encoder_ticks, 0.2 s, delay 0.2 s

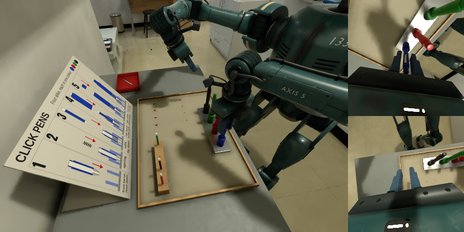R joints 108 54 -100 94 -51 111 -117, 376 -260 181, -51 15 -85, 29 96 0, 20. L joints 99 16 -93 93 99 -90 166, 440 9 111, 0 0 -100, -100 0 0, 24. Torso joints 255. Base. Camera 737 210 503, -34 -61 -72, -85 52 -3
3282,2660,914,3120,1473,3313,719,20,3177,2230,994,3101,3172,1028,3939,24,255,0,0,2048

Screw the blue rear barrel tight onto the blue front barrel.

3282,2660,914,3119,1473,3313,719,20,3170,2231,1005,3101,3165,1020,3713,9,255,0,0,2048
